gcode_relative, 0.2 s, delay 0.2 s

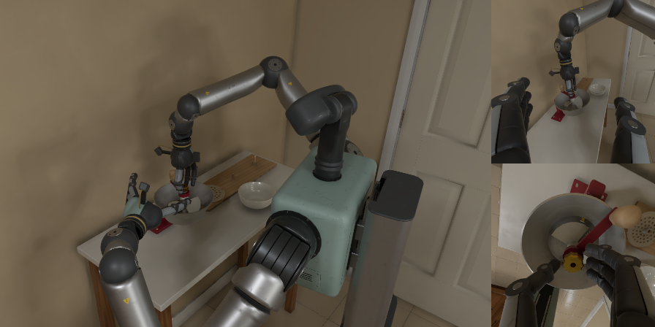R 561 -130 219, 0 0 -100, 26 -97 0, 40, tips 0 -30 144, 23 28 146, 0 28 146, -23 28 146. L 449 140 378, 28 -96 -7, -94 -26 -21, 126, tips 0 76 145, 23 -74 147, 0 -74 147, -23 -74 147. Base. Camera -158 891 1010, 38 -78 -49, -89 -45 4

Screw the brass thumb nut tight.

T1 G91 G1 X0.4 Y0.4 Z0.7 A0.3 B-0.3 C2.8 S40.2
